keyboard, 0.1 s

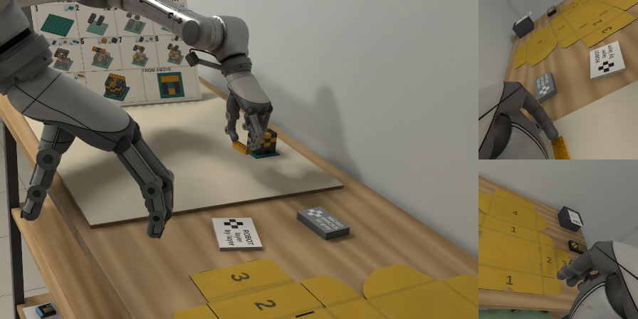R -117 318 599, 0 100 0, 100 0 -2, 104, tips 9 -10 133, 25 112 135, 7 113 135, -11 113 131. L 49 521 1305, -1 100 -3, -61 1 79, 24, tips 15 -21 122, 17 -77 124, 7 -47 70, -11 -45 62. Base. Camera 598, 3 39 92, 100 -8 0

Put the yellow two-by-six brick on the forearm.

L> d2 r1 w11 q7 x14 middle 0 -1 -1
